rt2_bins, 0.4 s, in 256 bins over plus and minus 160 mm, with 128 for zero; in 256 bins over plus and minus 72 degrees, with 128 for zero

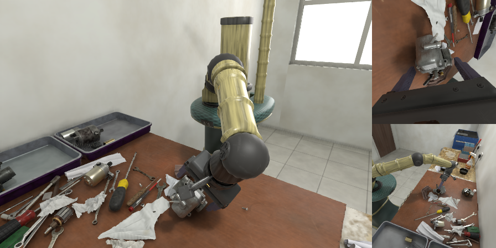R 574 246 65, -21 -60 -77, 4 -79 61, 97. Camera 924 500 437, -71 -57 -41, -61 79 -3

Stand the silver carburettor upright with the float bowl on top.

0 127 121 117 128 128 128 30
